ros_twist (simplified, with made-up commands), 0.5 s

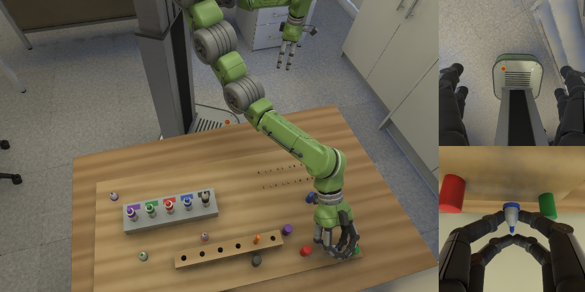R 628 -683 65, 40 -60 -69, 83 56 0, 12, tips 18 -14 146, 18 14 146, -18 8 143, -18 -4 143. L 384 59 79, 0 0 -100, 0 -100 0, 126, tips 18 74 147, 18 -74 147, -18 -74 147, -18 74 147. Base. Camera 354 -933 831, -13 53 -84, 96 26 2

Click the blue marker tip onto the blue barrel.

right_twist: {linear: {x: -0.203, y: 0.001, z: 0.106}, angular: {x: 0.00, y: 0.00, z: -0.63}}
right_gripper: {position: 0.000}
right_thumb: {thumb_x: 0.000, thumb_y: 0.003, thumb_z: 0.001}
right_index: {index_x: 0.000, index_y: -0.003, index_z: 0.000}
right_middle: {middle_x: 0.000, middle_y: 0.000, middle_z: 0.000}
right_ring: {ring_x: 0.000, ring_y: 0.001, ring_z: 0.002}
left_twist: {linear: {x: 0.000, y: 0.000, z: 0.000}, angular: {x: 0.00, y: 0.00, z: 0.00}}
left_gripper: {position: 0.126}
left_thumb: {thumb_x: 0.000, thumb_y: 0.000, thumb_z: 0.000}
left_index: {index_x: 0.000, index_y: 0.000, index_z: 0.000}
left_middle: {middle_x: 0.000, middle_y: 0.000, middle_z: 0.000}
left_ring: {ring_x: 0.000, ring_y: 0.000, ring_z: 0.000}
cmd_vel: {linear: {x: 0.000, y: 0.000}, angular: {z: 0.000}}
